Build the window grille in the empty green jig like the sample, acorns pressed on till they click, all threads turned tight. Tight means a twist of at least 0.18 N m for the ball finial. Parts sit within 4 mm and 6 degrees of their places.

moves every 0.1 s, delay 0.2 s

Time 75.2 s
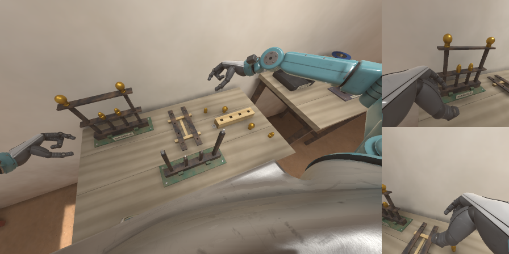C557 R527591368434571475464499593037t515511624i515582625m506544574e615546305 L384614302566571525536500407037t515489624i515418625m506457575e375559201 E479557

L527507512504510506500
L533508516505513508500
L538509517505514509500
L540509518505515509500
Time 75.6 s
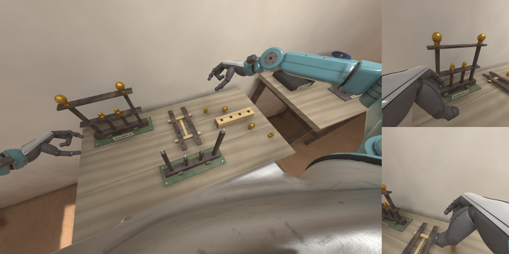C557 R527591368434571475464499593037t515511624i515582625m506544574e615546305 L393617306564574520524506403037t515489624i515418625m506457575e376564206 E479557

L541510518505515509500
L540510518505515509500
L541510518505515509500e508512527
L541510518505516509500
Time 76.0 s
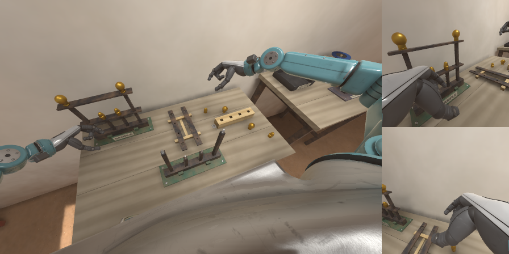C557 R527591368434571475464499593037t515511624i515582625m506544574e615546305 L409621314557581513501515401037t515489624i515418625m506457575e379571215 E479557

L541510517505515509500
L541510517505515509500
L541509517505515510500
L540509518505515510500
